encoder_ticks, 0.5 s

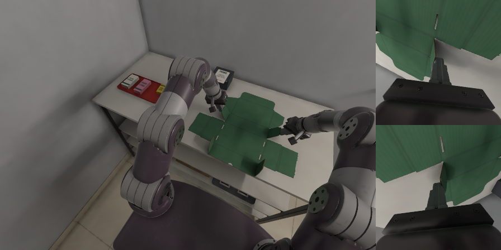R joints 4 46 13 78 37 32 -28, 602 -158 58, 28 30 -91, 6 94 33, 0. L joints 4 43 18 76 37 33 -28, 599 157 60, 28 -31 -91, -6 94 -34, 0. Torso joints 673. Base. Head 29 54. Camera 8 35 719, 51 28 -81, 48 -88 0
2097,2571,2197,2937,2466,2415,1731,0,2098,2539,2253,2909,2470,2422,1731,0,673,0,0,2048,2373,2667

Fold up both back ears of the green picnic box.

1976,2582,2183,2951,2332,2334,1943,0,1976,2552,2234,2925,2335,2340,1939,0,673,0,0,2048,2373,2668
